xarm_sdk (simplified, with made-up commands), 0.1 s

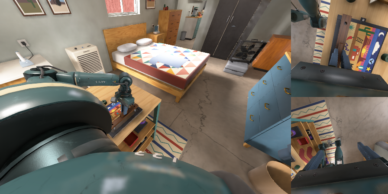R 356 -216 319, 0 0 -100, 0 -100 0, 110. L 290 385 98, -24 -1 -97, 0 100 -1, 11. Base. Head 39 44. Camera 93 52 572, 56 46 -69, 64 -77 0
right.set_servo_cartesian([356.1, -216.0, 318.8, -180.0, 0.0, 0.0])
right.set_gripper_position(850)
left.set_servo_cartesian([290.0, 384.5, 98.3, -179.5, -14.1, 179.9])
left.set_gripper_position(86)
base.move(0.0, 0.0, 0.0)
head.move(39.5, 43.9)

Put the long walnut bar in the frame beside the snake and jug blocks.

left.set_servo_cartesian([291.7, 384.0, 93.3, -179.5, -14.1, 179.9])
left.set_gripper_position(0)
